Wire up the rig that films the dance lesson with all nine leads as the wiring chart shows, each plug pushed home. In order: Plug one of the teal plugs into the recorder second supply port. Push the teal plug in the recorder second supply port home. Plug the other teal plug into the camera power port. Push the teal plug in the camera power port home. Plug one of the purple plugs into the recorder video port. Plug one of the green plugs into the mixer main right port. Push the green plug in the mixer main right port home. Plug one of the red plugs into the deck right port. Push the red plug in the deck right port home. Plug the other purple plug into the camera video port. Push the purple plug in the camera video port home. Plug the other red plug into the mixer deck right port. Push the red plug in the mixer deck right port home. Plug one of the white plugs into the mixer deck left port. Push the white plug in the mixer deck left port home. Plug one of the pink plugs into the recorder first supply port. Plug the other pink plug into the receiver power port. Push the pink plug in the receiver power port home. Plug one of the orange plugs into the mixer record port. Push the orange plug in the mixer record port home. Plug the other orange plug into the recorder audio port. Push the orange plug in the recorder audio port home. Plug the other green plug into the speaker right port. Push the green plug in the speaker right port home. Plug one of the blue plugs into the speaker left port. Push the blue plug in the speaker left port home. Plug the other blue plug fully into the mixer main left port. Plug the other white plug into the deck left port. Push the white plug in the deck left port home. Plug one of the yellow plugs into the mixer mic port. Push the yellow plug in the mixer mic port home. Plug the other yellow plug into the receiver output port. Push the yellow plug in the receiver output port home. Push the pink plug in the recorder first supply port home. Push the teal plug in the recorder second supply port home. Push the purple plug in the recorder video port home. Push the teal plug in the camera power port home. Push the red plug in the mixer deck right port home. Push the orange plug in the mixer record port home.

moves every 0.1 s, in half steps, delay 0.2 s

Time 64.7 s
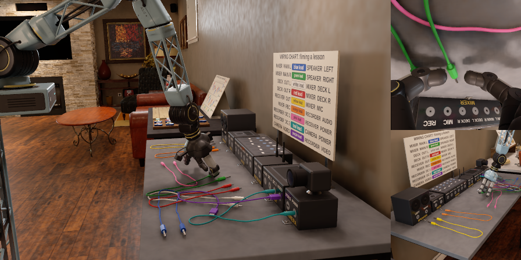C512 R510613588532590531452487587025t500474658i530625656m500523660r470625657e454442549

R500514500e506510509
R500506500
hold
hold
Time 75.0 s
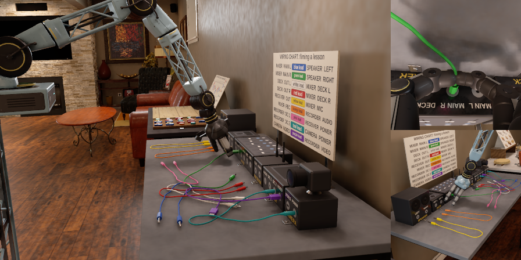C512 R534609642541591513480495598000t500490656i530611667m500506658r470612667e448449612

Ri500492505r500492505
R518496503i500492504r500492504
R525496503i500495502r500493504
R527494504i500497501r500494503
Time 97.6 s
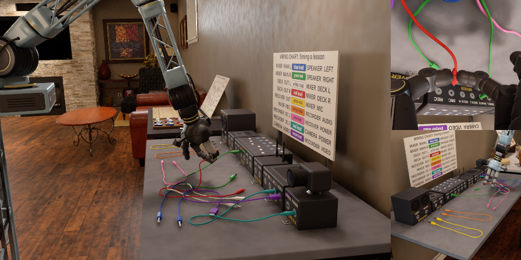C512 R504595579528590533442488581004t500484658i530595676m500511661r470607671e443424550

R446496567500502500500
R454496573500502500500r500501499
R459498576499504502500t500511494m500484491
R464498575499504502500t500510494i500499501m500485491
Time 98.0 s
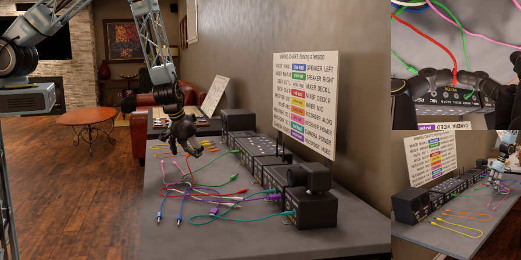C512 R492593592529590533443488581004t500484658i530595676m500511661r470607671e441419564

R466500576498504499500m500484490
R465500578498504499500t500512492m500481488
R466500579500506500500t500514491i500501500m500478486
R466500576500506500500i500499500m500479487r500504497
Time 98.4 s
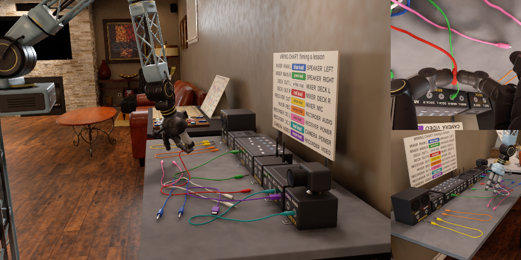C512 R485593608530590532446488583004t500484658i530594677m500511661r470603673e438418584

R465500578498504499500t500511493i500498501m500484490r500503498
R465498578498504499500t500512492i500499500m500481488r500504497
R465500578500506500500t500514491m500478486
R466500576500506500500m500479487
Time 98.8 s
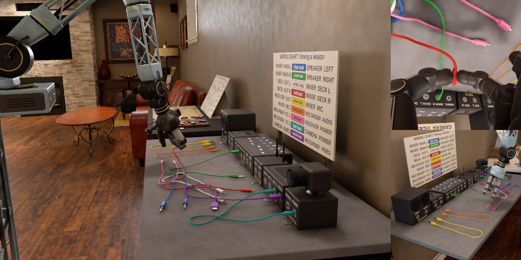C512 R477593624531590530449489585004t500484658i530593677m500511661r470602674e432417602

R465500578498504499500m500478486
R466498579498504499500m500479486
R468500577498504499500t500511493i500499501m500484490r500505497
R476500576498506499500t500510494m500485491
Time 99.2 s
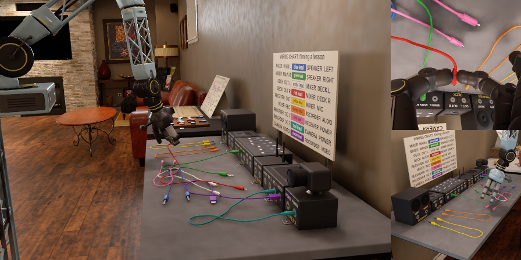C512 R470593641532590529452489587004t500484658i530593677m500511661r470601675e423417618

R507504573498510499500i500499500r500506496
R544508565498514499500t500511493i500501499m500484490
R576508548498514499500t500510494i500501499m500485491
R594504537498516499500
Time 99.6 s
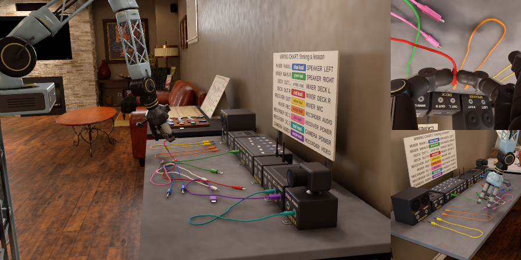C512 R469593656534590526457490590004t500484658i530592677m500511661r470603673e417420631

R599502533498516499500t500512492i500501500m500483489
R599500533498516499500t500514491m500480487r500506496
R599500530497516498500t500515490m500477485
R596502531497516498500t500517488m500474482
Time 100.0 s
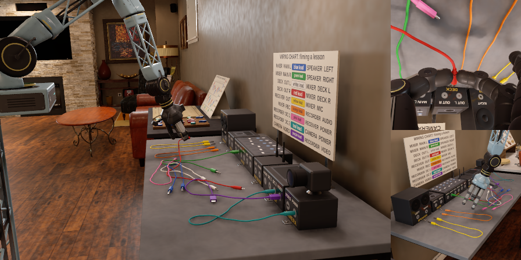C512 R488595665537591521468492594004t500484658i530594676m500511661r470602674e422427632

R587514529498514499500t500519487m500472480
R578528525498512499500t500520486m500471478
R566538522500510497500
R552542520500508497500
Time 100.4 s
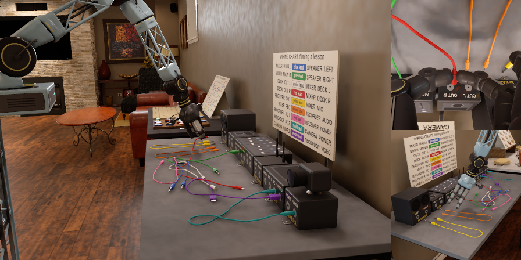C512 R508597671539591515478494597004t500484658i530594677m500511661r470603673e427437635

R541540514500506497500
R532530510500504497500
R517516504
Rt500518488m500473481
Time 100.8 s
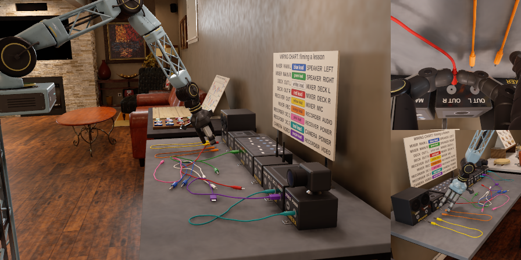C512 R518605674540591511484495599004t500484659i530594677m500511661r470603673e431448639

Rt500515490i500498501m500478485r500503498
Rt500511492i500495502m500483489r500502499
R500500500500502500500t500510493i500511495m500485491r500507495
Ri500518490r500507495
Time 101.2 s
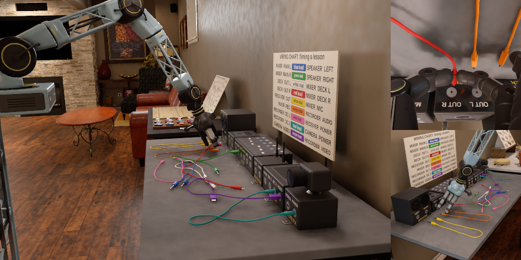C512 R520607675541591511484495599004t500484659i530594677m500511661r470603674e431449640

Rr500507495
Ri500517489r500507495
Ri500516488
Ri500514489
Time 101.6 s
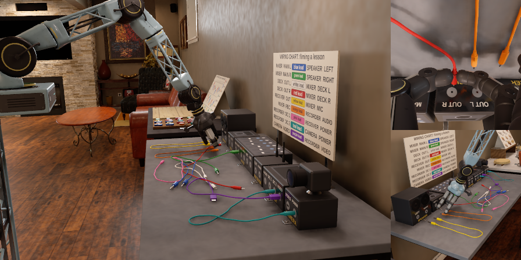C512 R520607675541591511485495599004t500484658i530609669m500511661r470605672e431449640

Ri500510492r500507495
hold
hold
hold
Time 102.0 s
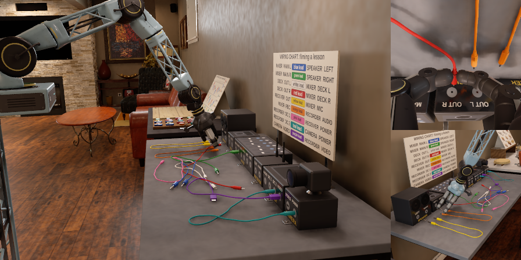C512 R520607675541591511485495599004t500484658i530626656m500511661r470607671e431449640

R522502501499496504500
R544502499500494507500
R554502496500496507500
R542500500
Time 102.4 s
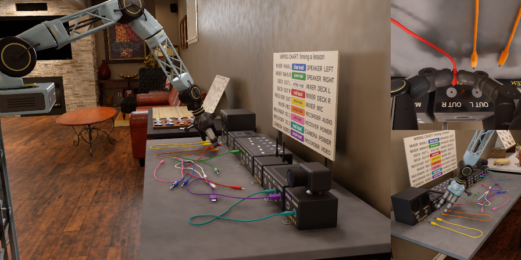C512 R522607675539591511483495599004t500484658i530625657m500511661r470608670e436451636

R527500504
R518498503
R511500498
hold
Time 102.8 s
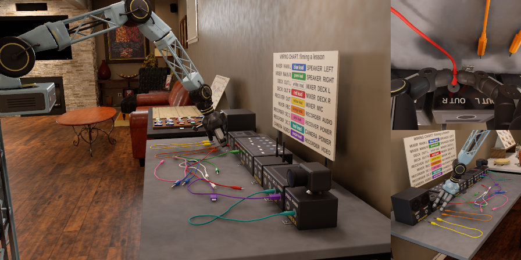C512 R530607675537592511482495598004t500484658i530625657m500511661r470608670e440454631

hold
R501500498
R496500499
R490500498500500503500
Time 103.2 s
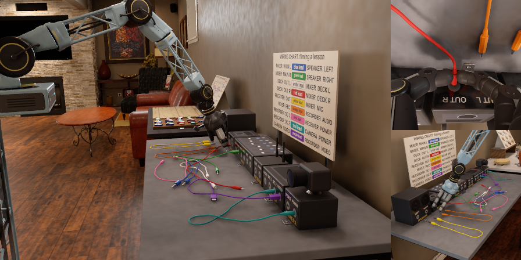C512 R531607675537592512482495598004t500484658i530625657m500511661r470608670e440455631

R494500498498498506500
R506498499499498509500e514508483
R512498501
R512498501
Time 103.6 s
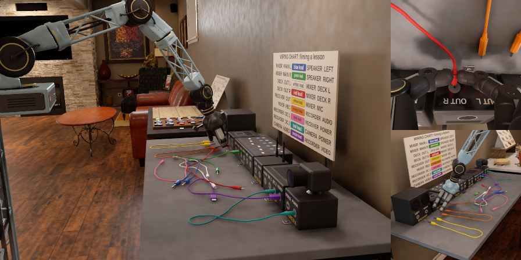C512 R530607675534593511482495598004t500484658i530625657m500511661r470608670e442455629

hold
R506500499500500500500
hold
hold
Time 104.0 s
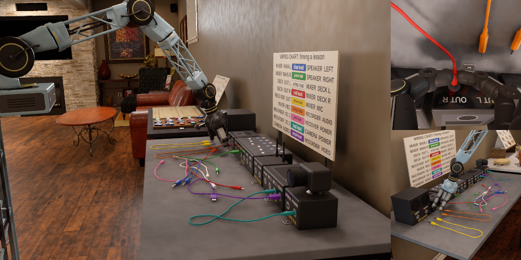C512 R531607675532594511482494598004t500484658i530625657m500511661r470608670e443456628

R507500500
R509500501
hold
hold
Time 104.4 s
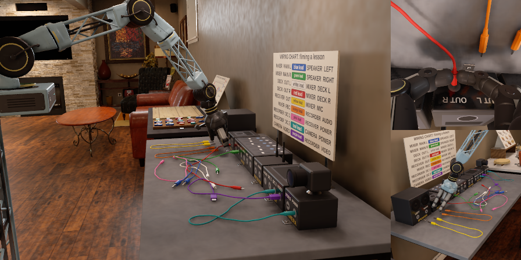C512 R531607675532594511481495598004t500484658i530625657m500511661r470608670e443456628

R506498499
hold
R504498498
R497500498500500500500
R491500496
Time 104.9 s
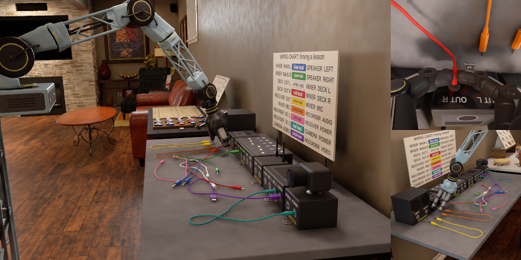C512 R531607675532594511481495598004t500484658i530625657m500511661r470608670e443456628

R492504497499500504500
R501506498498498506500
R512506501498498506500
R514502500
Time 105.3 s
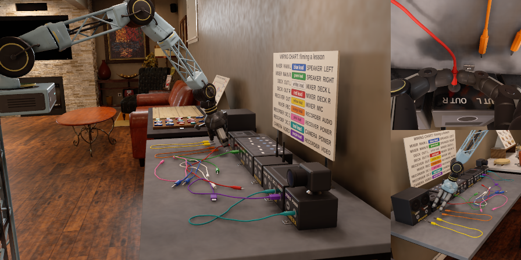C512 R530607675530595511481495598004t500484658i530625657m500511661r470608670e444456627

R510498500
hold
R506498499
hold
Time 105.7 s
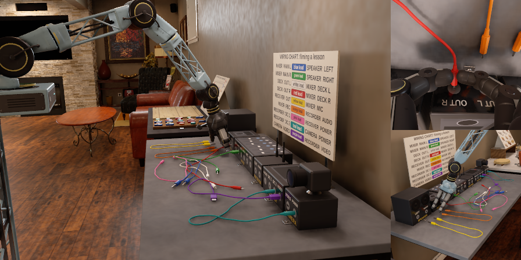C512 R532608675528595511480495598004t500484658i530625657m500511662r470608670e445458626

hold
hold
hold
hold
